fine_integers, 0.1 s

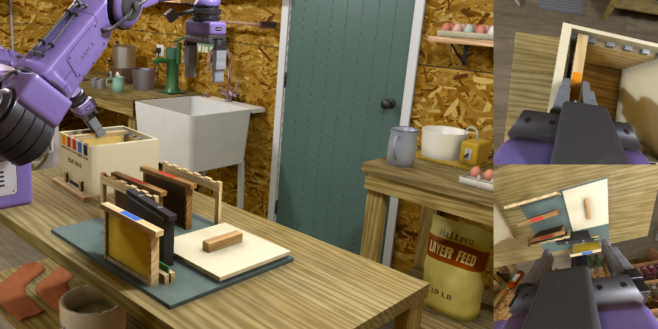R 583 -70 1302, 0 0 -100, 0 -100 0, 94. L 657 588 1029, 55 -2 -84, -3 -100 0, 24. Base. Camera -266 -1157 1464, 65 71 -26, 74 -67 5
58280,-7048,130214,31411,0,-7,9400,65654,58784,102876,29982,-502,8978,2375,0,0,0

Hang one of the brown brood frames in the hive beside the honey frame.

58275,-7061,130223,31414,0,-9,9400,65672,58805,103545,29992,-508,8964,2375,5,0,-1
